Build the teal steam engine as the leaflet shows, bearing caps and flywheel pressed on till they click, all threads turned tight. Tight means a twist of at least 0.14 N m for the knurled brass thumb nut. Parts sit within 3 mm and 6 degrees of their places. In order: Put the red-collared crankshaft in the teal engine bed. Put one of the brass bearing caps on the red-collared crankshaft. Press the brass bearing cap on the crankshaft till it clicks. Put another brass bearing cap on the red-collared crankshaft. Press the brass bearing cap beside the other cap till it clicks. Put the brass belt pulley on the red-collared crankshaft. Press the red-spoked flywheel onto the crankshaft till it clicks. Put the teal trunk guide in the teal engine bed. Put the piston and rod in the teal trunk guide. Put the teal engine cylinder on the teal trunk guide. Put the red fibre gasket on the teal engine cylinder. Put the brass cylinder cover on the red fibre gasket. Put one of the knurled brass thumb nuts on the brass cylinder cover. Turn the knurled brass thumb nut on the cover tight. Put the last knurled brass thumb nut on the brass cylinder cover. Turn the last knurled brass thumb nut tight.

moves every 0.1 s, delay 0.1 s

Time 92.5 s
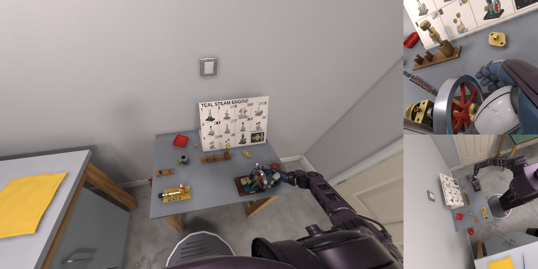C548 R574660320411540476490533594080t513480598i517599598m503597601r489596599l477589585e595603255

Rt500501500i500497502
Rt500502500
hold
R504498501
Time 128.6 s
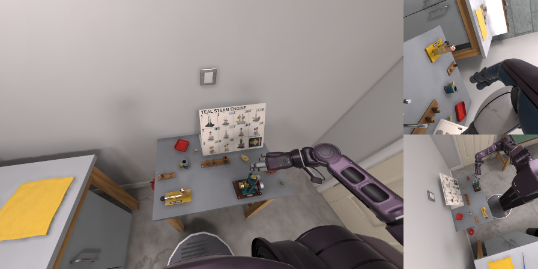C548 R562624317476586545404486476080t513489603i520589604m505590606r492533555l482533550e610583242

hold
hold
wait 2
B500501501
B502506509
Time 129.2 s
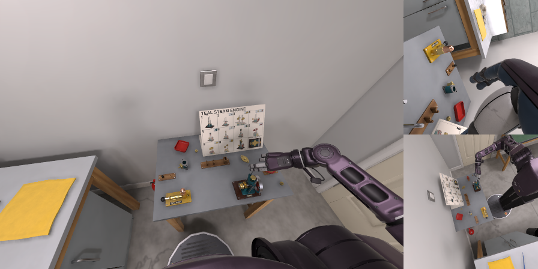C548 R562624317476586545404486476080t513489603i520589604m505590606r492533555l482533550e610582242

B504516522
B506527537
B508537552
B509545563
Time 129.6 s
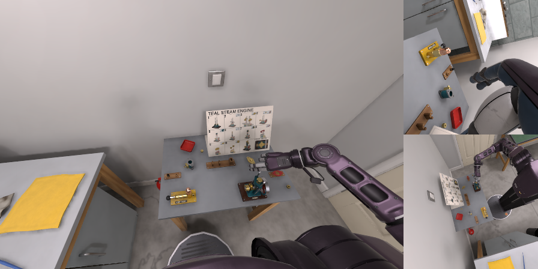C548 R560624317476586545404486476080t513489603i520589604m505590606r492533555l482533550e608582243

B510551571
B510553574
B510555576
B510553573
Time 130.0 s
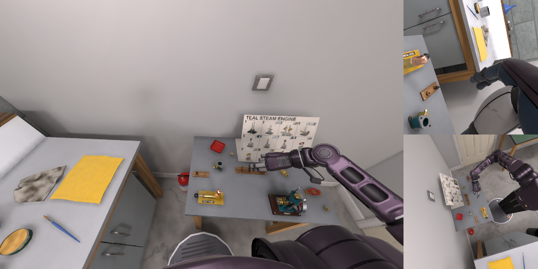C548 R561624317476586545404486476080t513489603i520589604m505590606r492533555l482533550e610582242

R499499499 B510548567
B508541558
B507533546
B505523532
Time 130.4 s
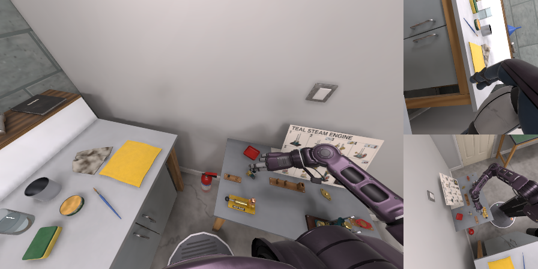C548 R562624317477586545404487476080t513489603i520589604m505590606r492533555l482533550e611582242

B503511516
hold
hold
hold
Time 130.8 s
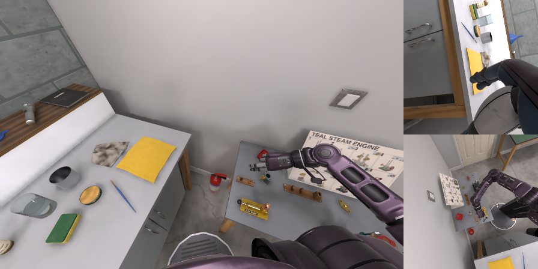C548 R562624317477586545404487476080t513489603i520589604m505590606r492533555l482533550e611582242

hold
hold
hold
hold
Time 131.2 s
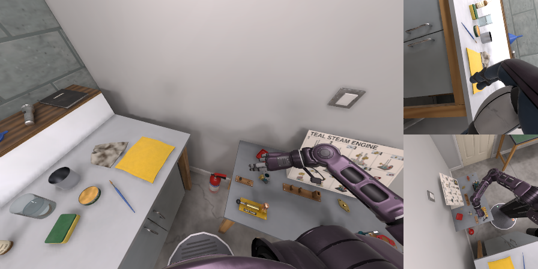C548 R561624317476586545404487476080t513489603i520589604m505590606r492533555l482533550e610582242

hold
hold
hold
R498488500
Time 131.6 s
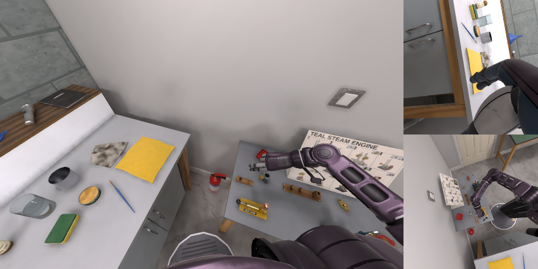C548 R561624317476586545404486476080t513489603i520589604m505590606r492533555l482533550e610582242

R499476500
R499469500
R499471500
R499481500
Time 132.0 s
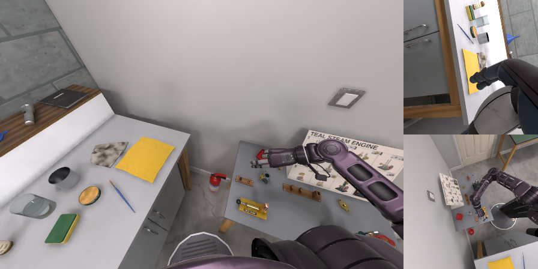C548 R562616317476586545404487476080t513489603i520589604m505590606r492533555l482533550e611580242

hold
hold
hold
hold
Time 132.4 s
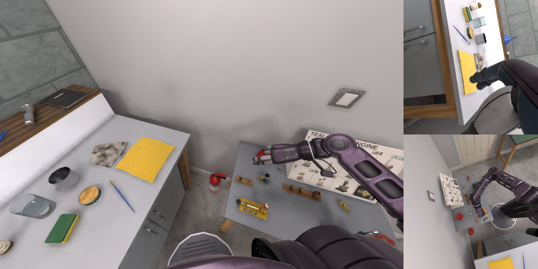C548 R562612317476586545404486476080t513489603i520589604m505590606r492533555l482533550e611579242

R501503502497503500500
R505508506492507500500
R510515510486513500500e500500510
R514521513481518499500e498504512
R520526515476524498500e497505515
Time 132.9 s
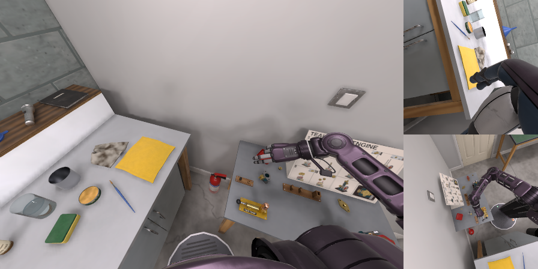C548 R564615319480590538402484486080t513489603i520589604m505590606r492533555l482533550e611578245

R525529516473529497500e498501518
R531533516470535496500e498500520
R537535516468540495500e498497521
R544533514468544493500e498494522
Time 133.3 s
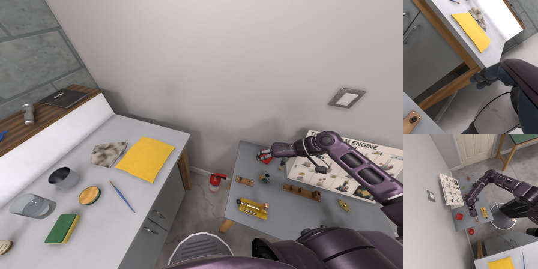C548 R575627324492599507405490530080t513489603i520589604m505590606r492533555l482533550e610579252

R550530511470548490500e498493521
R558526507472551488500e498492518
R563520503475553486500e499489518
R567514499479553485500e499488516
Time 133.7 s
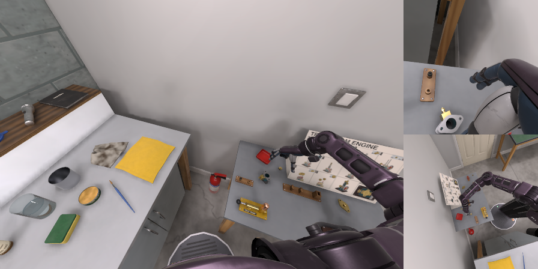C548 R595640327494594467444524579080t513489603i520589604m505590606r492533555l482533550e609577260

R570507496484553483500e500486513
R567501492488549483500e500487510
R564495489492546483500e501488508
R557492487495540485500e501490506
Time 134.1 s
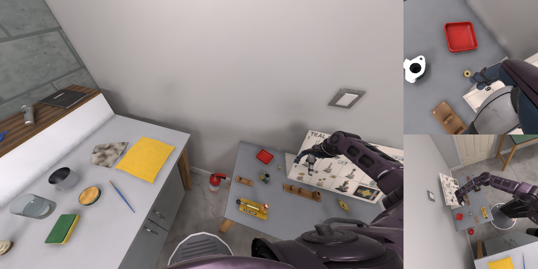C548 R622644325482586452515550585080t513489603i520589604m505590606r492533555l482533550e609572266

R549490486497533487500e500491503
R537491488498525489500e500494503
R525493491499517492500
R511496495500508495500
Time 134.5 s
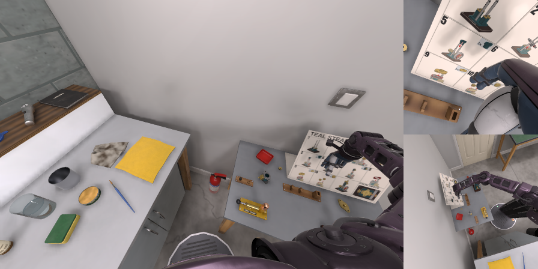C548 R642640320475587458561548563080t513489603i520589604m505590606r492533555l482533550e609568268

R503498497
R499499499
R498499500500500500500
hold
R497500500t500504501i500496501m500495499
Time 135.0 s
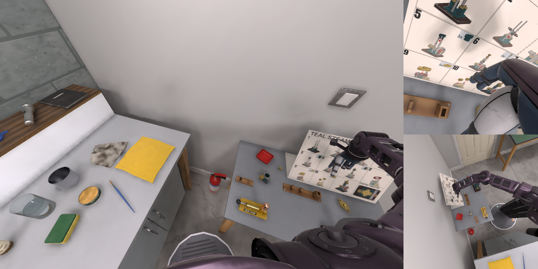C548 R646639319476588460568545558080t513489603i520589604m505590606r492533555l482533550e610567267

R491507500499502500500t500512501i500488501m500488499
R483516501497505500500i500487501
R472526502495509501500t500505501i500495501m500499501
R464532503494511501500t500517500i499493500m500492500r500500499l500500499
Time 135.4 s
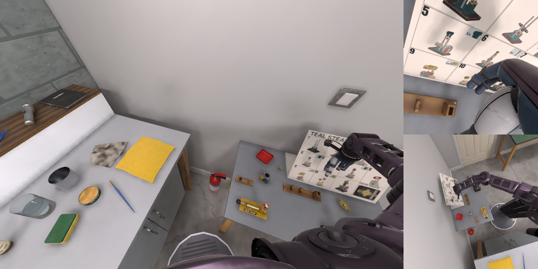C548 R642643320474587459570547554065t513500605i520577606m505579605r492533555l482533550e609568268

R458535503493512499500t500505500i500499500m500497500r500501500l501500500
R456535504493512498500t501521499i499490500m500488499r500501498l500500499
R455533505494512496500t500495499i501501499m501499500r500500501l500500501
R454531505495512494500
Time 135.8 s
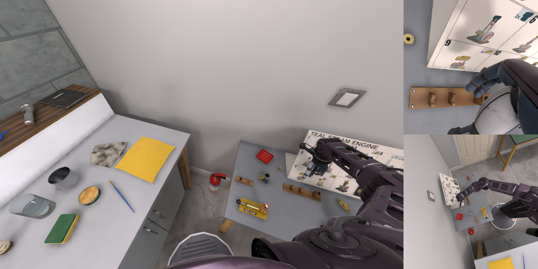C548 R625657321467584456578550537045t513514605i519571606m505572605r492534554l482533549e605577272

R454528506496511491500m500503500
R453526506497511489500e480519518
R455523508499510487500e479514520
R458518509501510485500e479511521
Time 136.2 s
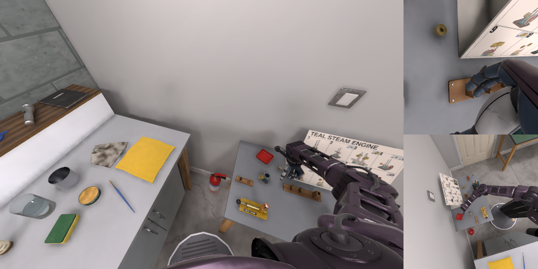C548 R607669324471585456589541521057t513505604i520575605m505574605r492534556l482533551e598586278

R465512509503508484500e481508519
R471506510505507484500e482506517
R478502511507506484500e484500517
R483499511509505484500e486494519
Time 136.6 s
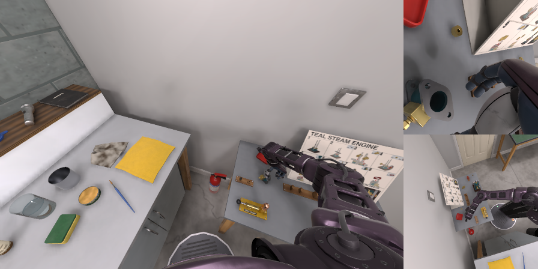C548 R594674328486592463597519512058t513504604i520575605m505574605r492534556l482533551e590589285

R488497509509503487500e489491518
R491496507507502490500e490493516
R495497504504502494500e494496509
hold
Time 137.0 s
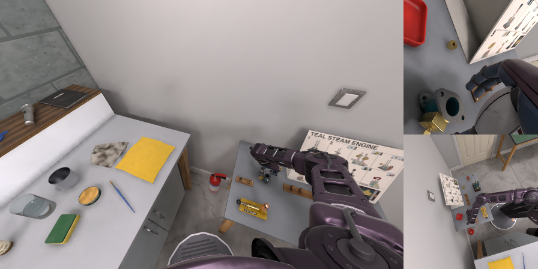C548 R590674332502596474600501509058t513504604i520575605m505574605r492534556l482533551e585587292

R499500499500500500500
hold
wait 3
R499499498
hold
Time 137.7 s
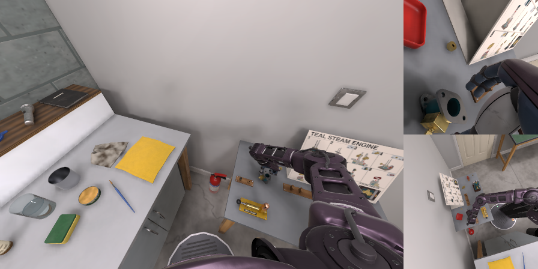C548 R590673332502597474600500509058t513504604i520575605m505574605r492534556l482533551e585586293

hold
hold
R500505499
R500510500e492504504
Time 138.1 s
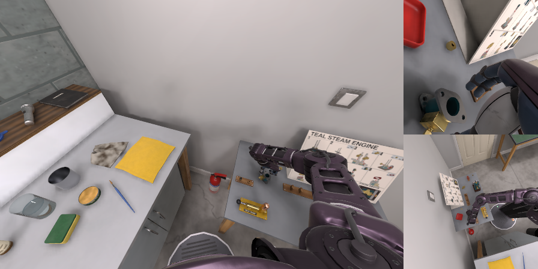C548 R590673332502597474600500509058t513504604i520575605m505574605r492534556l482533551e585586293

R500514500e489505505
R500513501e490506504
R501513499e491508502
R501512499
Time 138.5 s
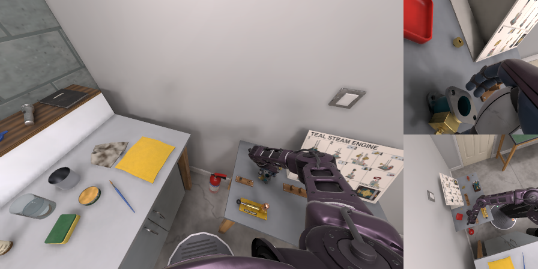C548 R591679332502597474600500509058t513504604i520575605m505574605r492534556l482533551e581588295

R500507499
hold
hold
Rt500507500i500494500m500495500
hold
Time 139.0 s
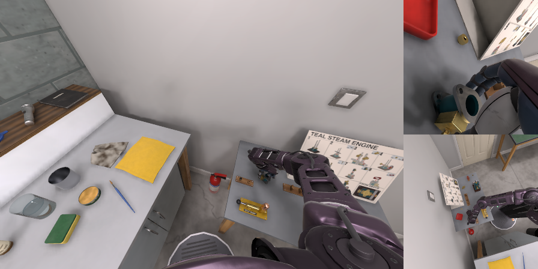C548 R591682332502597474600500509058t513504604i520575605m505574605r492534556l482533551e579591295

Ri500494500m500495500
Rt500505500i500494500m500495500
Ri500495500m500495500
Rt500499500i499500500m500495500
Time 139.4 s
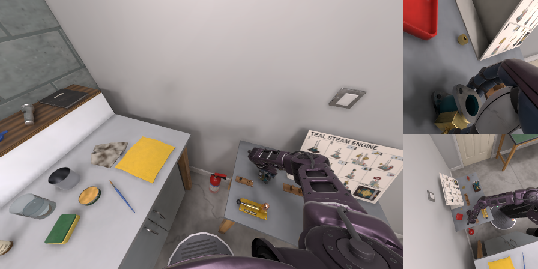C548 R591682332502597474600500509044t513511604i520567605m505568605r492534556l482533551e579591295

Rt500507500i499497500m500498500r500500499l501500499
Rt501517498i499493500m500495499r500500497l501500498
Rt501525495i499489498m500492497
R499492500t501523495i499489498m500491497l501500498
